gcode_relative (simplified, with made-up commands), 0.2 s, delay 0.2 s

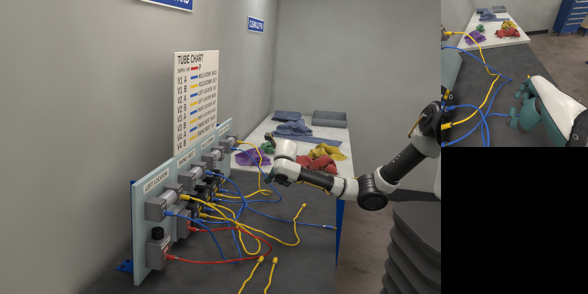R 421 -539 990, 46 -33 -82, -72 -69 -12, 10, tips 18 29 107, 18 65 108, 6 44 74, -10 41 66, -22 39 59. Base. Camera 603 869 1510, 1 -96 -26, -100 -2 3

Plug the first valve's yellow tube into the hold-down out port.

G91 G1 X-18.1 Y-11.5 Z-9.7 A0.4 B1.1 C-2.3 S10.1
